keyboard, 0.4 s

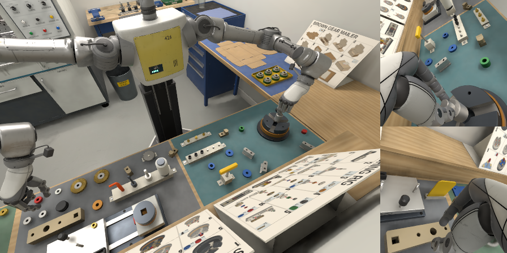R -530 563 195, 1 100 0, -28 0 -96, 10, tips 16 33 135, 17 71 136, 7 47 81, -11 43 71. L 398 594 595, 0 100 0, 76 0 65, 2, tips 16 -38 134, 17 -63 135, 7 -49 67, -11 -47 60. Camera 732, -5 75 66, 100 6 0

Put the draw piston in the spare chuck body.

L> a2 f7 s1 x2 thumb 0 -1 -1
